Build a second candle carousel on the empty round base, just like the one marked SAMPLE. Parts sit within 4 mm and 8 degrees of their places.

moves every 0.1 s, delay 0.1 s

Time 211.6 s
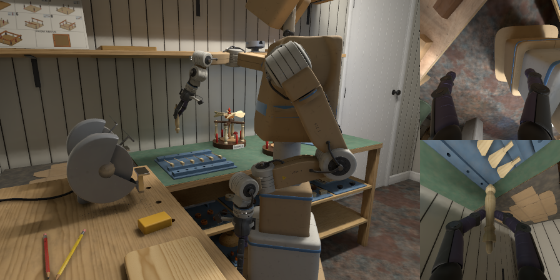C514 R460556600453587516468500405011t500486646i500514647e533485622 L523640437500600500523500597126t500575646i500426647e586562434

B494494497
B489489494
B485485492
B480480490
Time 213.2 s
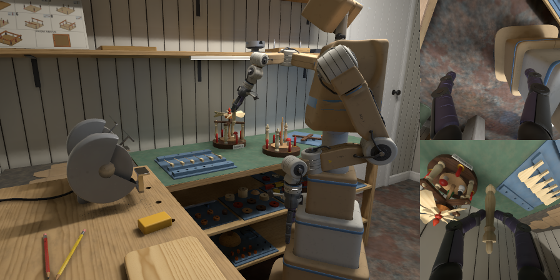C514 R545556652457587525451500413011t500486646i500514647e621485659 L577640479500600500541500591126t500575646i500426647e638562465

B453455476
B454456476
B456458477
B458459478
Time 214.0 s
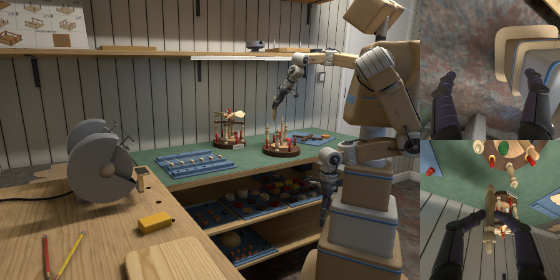C514 R607556677460587530441500419011t500486646i500514647e682485674 L616640502500600500552500585126t500575646i500426647e675562480

B475475486
B478479488
B483484491
B487488494
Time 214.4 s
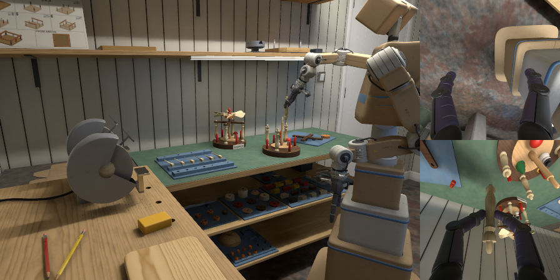C514 R624556682461587531438500422011t500486646i500514647e699485677 L627640507500600500555500584126t500575646i500426647e685562483

B492492496
hold
hold
hold
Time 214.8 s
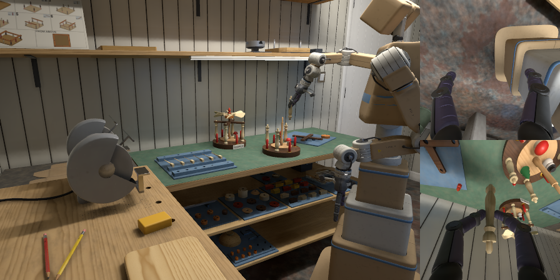C514 R627556683461587531437500422011t500486646i500514647e703485677 L630640508500600500556500583126t500575646i500426647e688562484

hold
hold
R504502493
R505508486500499500500e498499499
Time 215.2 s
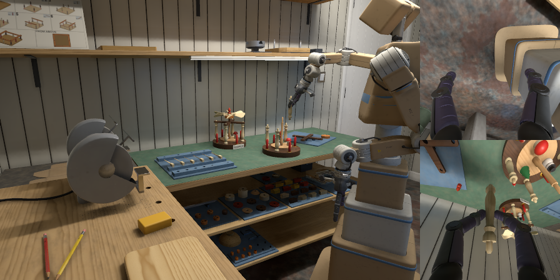C514 R628556682461587531437500422011t500486646i500514647e703485678 L630640508500600500556500583126t500575646i500426647e688562483

R507514475500495500500e498499499
R507517467500489500500e499503500
R505519460500483500500
R502519456500479500500
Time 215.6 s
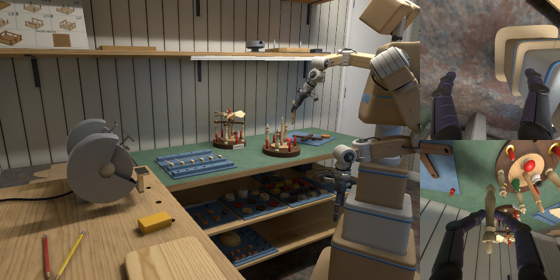C514 R630564670457587526449501414011t500486646i500514647e703486678 L630640508500600500556500583126t500575646i500426647e688562483

R499518454499476500500
R498519453499474500500
R497523456499474500500
R497528460500476500500
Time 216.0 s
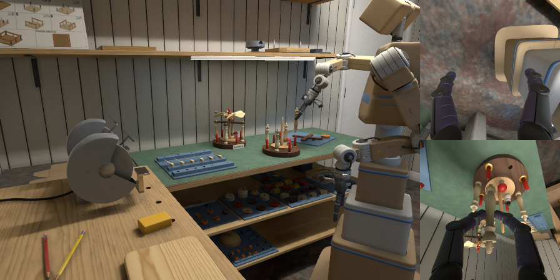C514 R628572651451587509482500402011t500486646i500514647e701493678 L630640508500600500556500583126t500575646i500426647e688562483

R497533469500480501500
R497534478499485501500
R498529487499492500500
R499519494
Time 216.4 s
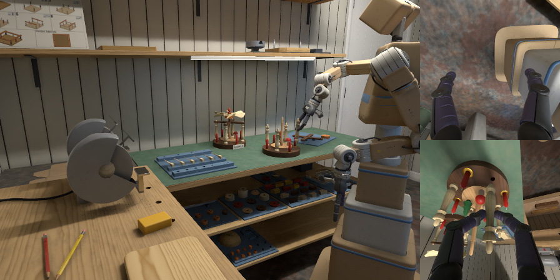C514 R627586641450587498503500400011t500486646i500514647e698503677 L630640508500600500556500583126t500575646i500426647e688562483

R500509498
R500502499
R501499499
hold
hold
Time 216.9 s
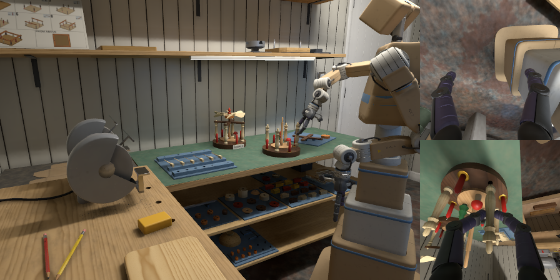C514 R627589640450587498503500400011t500486646i500514647e698505676 L630640508500600500556500583126t500575646i500426647e688562483

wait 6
R501499500
hold
hold
R501498499
hold
Rt500516493i500478490
R500501499t500523489i500468483
R500504499501500500500t500524488i500467481
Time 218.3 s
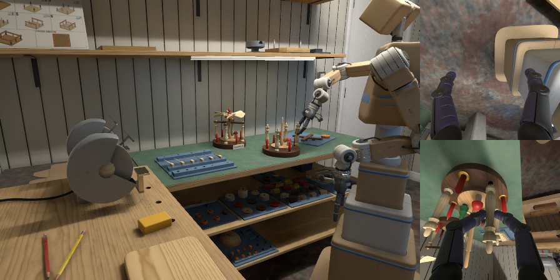C514 R627589640450587498503500400011t500486646i500514647e698505676 L630640508500600500556500583126t500575646i500426647e688562483

R501505499i500466481
R501503499
R500502499
R500502499
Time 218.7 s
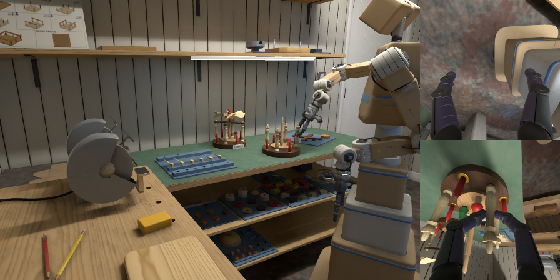C514 R627591641450587499503500400011t500486646i500514647e698507676 L630640508500600500556500583126t500575646i500426647e688562483

R501502499
R501502499
R501501499
hold
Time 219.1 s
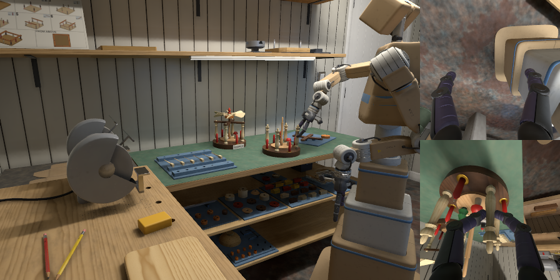C514 R627592640450587499503500400011t500486646i500514647e698508676 L630640508500600500556500583126t500575646i500426647e688562483

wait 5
R500502499
R500504499
R501505499
R501505499
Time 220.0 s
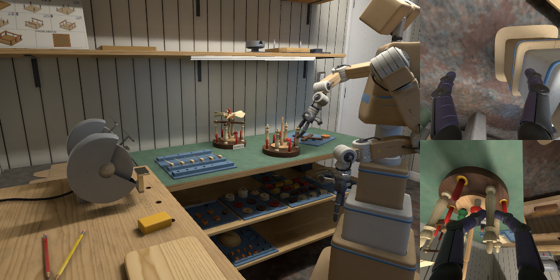C514 R626594640450587499503500400011t500486646i500514647e698509676 L630640508500600500556500583126t500575646i500426647e688562483

hold
hold
hold
Rt500512495i500482492
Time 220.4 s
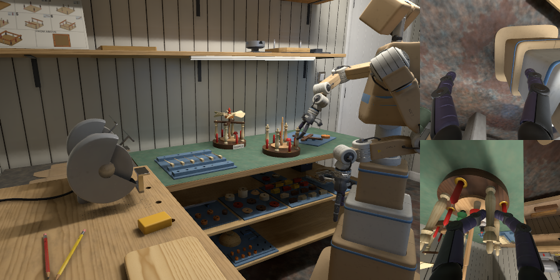C514 R627595640450587499503500400011t500486646i500514647e698510676 L630640508500600500556500583126t500575646i500426647e688562483

Rt500499500i500499500
Rt500498500i500502500
Rt500496500i500504500
Rt500491500i500510500
Rt500477499i500523499
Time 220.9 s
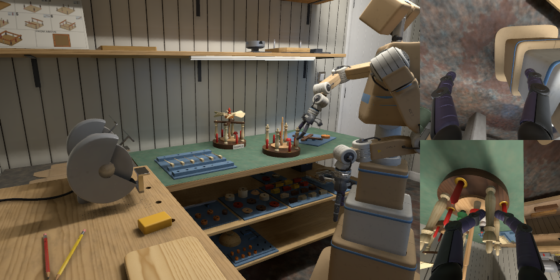C514 R627595640450587499503500400017t500483646i500517647e698510676 L630640508500600500556500583126t500575646i500426647e688562483

Rt500481500i500519500
Rt500489500i500512500
Rt500498500
hold
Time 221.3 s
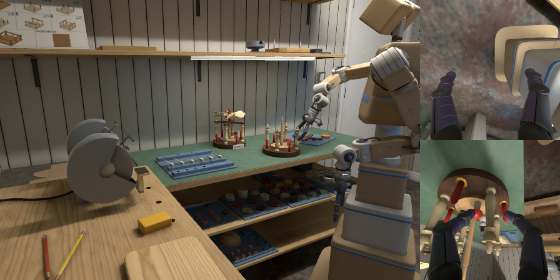C514 R627595640450587499503500400055t500464646i500536647e698510676 L630640508500600500556500583126t500575646i500426647e688562483

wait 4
R504498500
R510497501
R519496504
R528495510500500499500
